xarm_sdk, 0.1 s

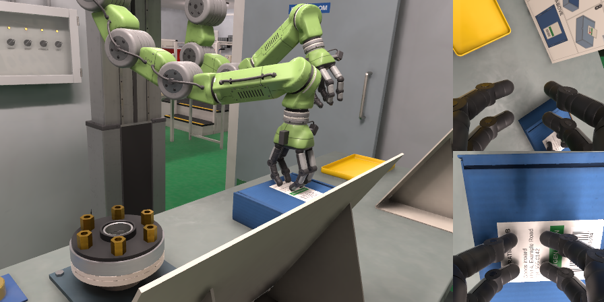R 597 -19 964, 0 1 -100, 100 -7 0, 22, tips 18 -18 146, 18 20 147, -18 20 147, -18 -18 145. L 556 237 1143, 43 0 -90, 79 -50 37, 30, tips 18 23 146, 18 -23 147, -18 -23 147, -18 23 147. Base. Camera 1010 -758 1269, -62 74 -27, 75 65 5
right.set_servo_cartesian([597.1, -18.7, 963.8, 179.8, -0.4, 85.8])
right.set_gripper_position(147)
right.move_thumb(17.9, -18.3, 145.7)
right.move_index(18.4, 19.6, 146.8)
right.move_middle(-18.4, 19.6, 146.5)
right.move_ring(-18.4, -17.7, 145.4)
left.set_servo_cartesian([556.5, 237.4, 1142.9, 157.8, -12.3, 62.8])
left.set_gripper_position(201)
left.move_thumb(18.4, 22.9, 146.3)
left.move_index(18.4, -23.0, 146.9)
left.move_middle(-18.4, -23.1, 147.0)
left.move_ring(-18.4, 23.3, 146.8)
base.move(0.0, 0.0, 0.0)

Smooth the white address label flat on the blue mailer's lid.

right.set_servo_cartesian([594.6, -19.6, 946.4, 180.3, 0.1, 85.6])
right.set_gripper_position(155)
right.move_thumb(18.1, -19.3, 146.8)
right.move_index(18.4, 19.1, 146.5)
right.move_middle(-18.4, 19.4, 146.4)
right.move_ring(-18.4, -19.7, 147.4)
left.set_servo_cartesian([559.3, 237.9, 1141.4, 157.9, -12.2, 62.7])
left.move_thumb(18.4, 22.1, 146.4)
left.move_index(18.4, -23.3, 146.8)
left.move_middle(-18.4, -23.0, 147.1)
left.move_ring(-18.4, 23.8, 147.0)
base.move(0.0, 0.1, 0.0)
